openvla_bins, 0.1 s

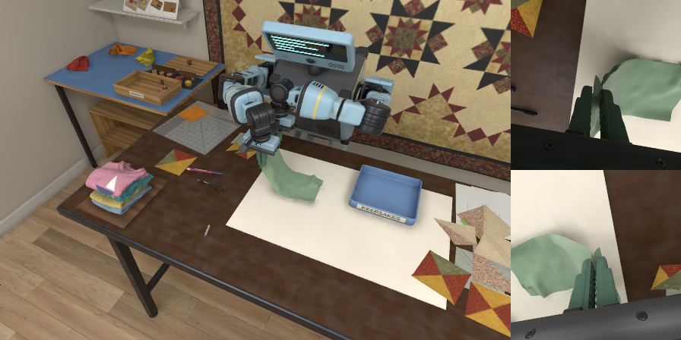R 25 -28 1173, 5 67 74, -89 -30 33, 4. L 74 -99 1247, -8 83 56, 89 31 -33, 11. Base. Camera 900, -1 -74 -68

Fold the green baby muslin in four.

129 121 123 128 128 128 13 129 121 123 128 128 128 14 128 128 128
